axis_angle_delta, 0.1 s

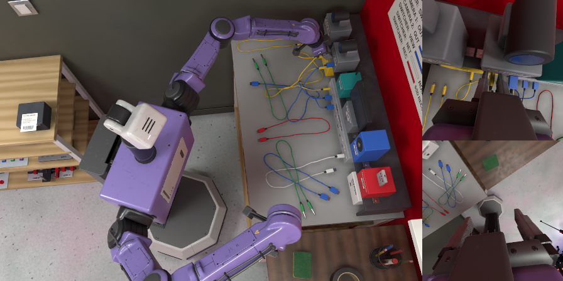R 489 -115 436, 0 0 -100, 0 -100 0, 94. L 528 717 150, 52 20 -83, 38 -93 1, 21. Base. Camera 423 -268 1528, -17 32 -93, 95 31 -7

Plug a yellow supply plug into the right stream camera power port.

right position: 0.0 0.0 0.0
left position: -1.1 -0.4 0.6; rotation: -0.68 0.59 -0.44 0.1
base: 0.0 0.0 0.0
